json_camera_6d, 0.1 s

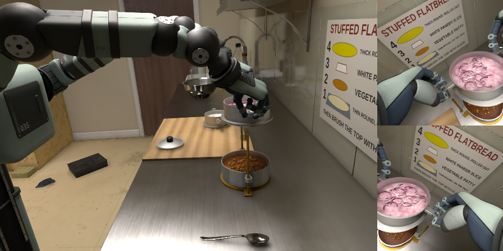R 140 -28 612, 12 73 67, 99 -4 -13, 10, tips 12 28 104, 21 50 105, 6 50 105, -8 36 47. L 156 -88 772, 5 100 -3, -99 6 12, 10, tips 12 -28 104, 20 -50 105, 5 -51 105, -8 -36 47. Base. Camera 418, -9 -93 -35
{"right": {"position": [0.140, -0.028, 0.612], "rotation": [0.066, -0.683, 0.728, 0.991, -0.040, -0.127], "gripper": 0.010, "thumb": [0.012, 0.028, 0.104], "index": [0.021, 0.050, 0.105], "middle": [0.006, 0.050, 0.105], "ring": [-0.008, 0.036, 0.047]}, "left": {"position": [0.156, -0.088, 0.772], "rotation": [-0.121, -0.022, -0.992, -0.991, 0.057, 0.120], "gripper": 0.010, "thumb": [0.012, -0.028, 0.104], "index": [0.020, -0.050, 0.105], "middle": [0.005, -0.051, 0.105], "ring": [-0.008, -0.036, 0.047]}, "base": [0.000, 0.000, 0.000]}

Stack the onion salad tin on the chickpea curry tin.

{"right": {"position": [0.137, -0.005, 0.620], "rotation": [0.064, -0.684, 0.727, 0.992, -0.039, -0.124], "gripper": 0.000, "thumb": [0.013, 0.044, 0.098], "index": [0.018, 0.041, 0.102], "middle": [0.005, 0.044, 0.102], "ring": [-0.008, 0.036, 0.047]}, "left": {"position": [0.152, -0.065, 0.780], "rotation": [-0.123, -0.022, -0.992, -0.991, 0.055, 0.121], "gripper": 0.000, "thumb": [0.012, -0.044, 0.098], "index": [0.018, -0.040, 0.101], "middle": [0.005, -0.045, 0.102], "ring": [-0.008, -0.035, 0.048]}, "base": [0.000, 0.000, 0.000]}
